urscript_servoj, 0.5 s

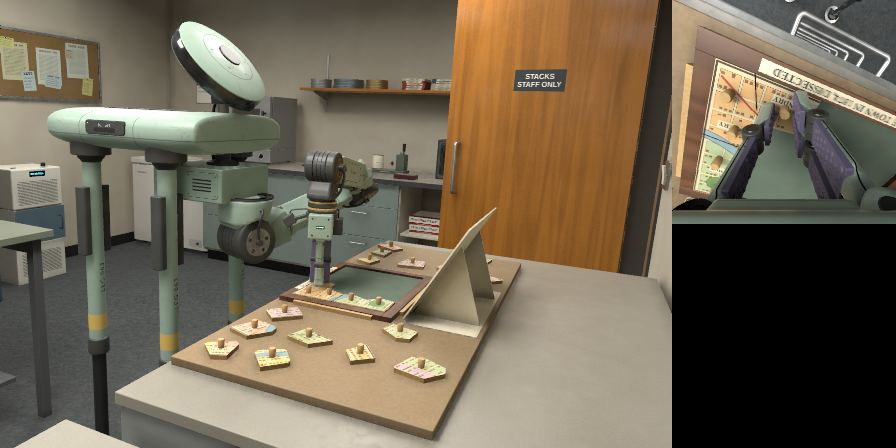R joints -66 105 52 142 51 99 74, 453 -48 49, 0 0 -100, -37 93 0, 19. Torso joints 600. Base. Camera 950 -1096 403, -40 90 -20, 91 41 4
servoj([-1.1434, 1.8344, 0.9093, 2.4697, 0.8819, 1.7338, 1.2862])
rq_move(214)
set_torso([0.600])
set_base([0.000, 0.000, 0.0000])

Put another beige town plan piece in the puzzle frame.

servoj([-1.2018, 1.8544, 0.8680, 2.3787, 0.8506, 1.7952, 1.3772])
rq_move(182)
set_torso([0.601])
